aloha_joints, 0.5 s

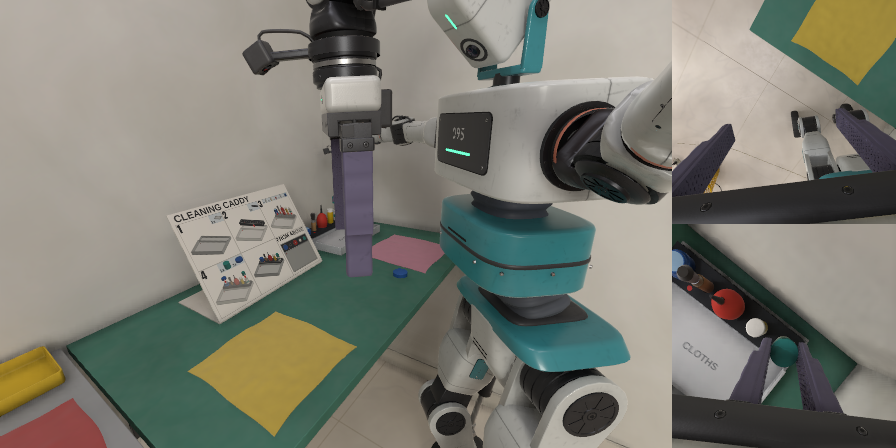R joints 93 86 -107 33 -67 72 135, 320 -810 137, 25 -4 -97, -18 -98 0, 31. L joints 130 53 -104 113 -61 98 -121, 374 231 345, 0 0 -100, 0 -100 0, 128. Torso joints 381. Base. Camera 412 580 480, -6 -95 -32, -100 8 -5
[2.273, 0.921, -1.814, 1.971, -1.062, 1.709, -2.107, 1.00, 1.627, 1.496, -1.873, 0.583, -1.177, 1.256, 2.350, 0.25, 0.381, 0.000, 0.000, 0.000]

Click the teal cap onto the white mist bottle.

[2.273, 0.921, -1.815, 1.971, -1.062, 1.709, -2.107, 1.00, 1.530, 1.486, -1.903, 0.567, -1.056, 1.184, 2.319, 0.00, 0.381, 0.000, 0.000, 0.000]
